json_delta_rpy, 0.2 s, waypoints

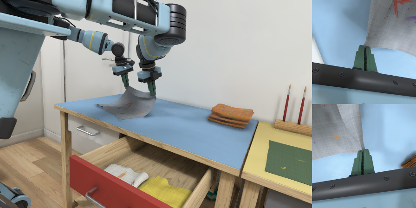R 615 -128 892, 30 -7 -95, 93 -20 31, 2. L 676 122 893, 30 -7 -95, -93 21 -31, 3. Base. Camera -122 -685 1058, 79 57 -23, 60 -79 9

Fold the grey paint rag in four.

{"right": {"position": {"x": -9.8, "y": 3.2, "z": 0.6}, "rotation": {"roll": 0.4, "pitch": 0.9, "yaw": 0.3}, "grip": 0.00}, "left": {"position": {"x": -11.1, "y": 3.8, "z": 1.1}, "rotation": {"roll": 0.0, "pitch": 1.3, "yaw": 0.5}, "grip": 0.05}}
